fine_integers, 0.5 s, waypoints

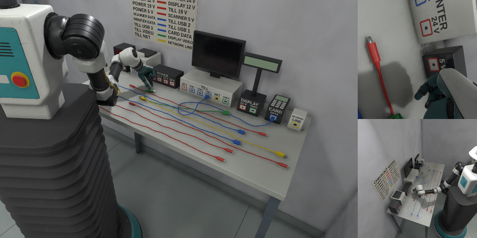R 543 -287 30, -22 -45 -87, 97 -15 -17, 21, tips 14 22 124, 15 73 126, 6 43 74, -10 40 66, -22 39 60. Base. Camera -674 -466 695, 81 1 -59, 3 -100 3
54257,-28673,3026,21284,19062,-7097,2146,1424,2193,12424,1523,7335,12595,625,4344,7433,-954,4033,6576,-2164,3873,5975,0,0,0

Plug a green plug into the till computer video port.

53655,-28563,2456,21268,19076,-7094,1954,1611,2400,12491,1511,7336,12526,620,4353,7464,-961,4090,6508,-2149,3866,5973,7,-4,0
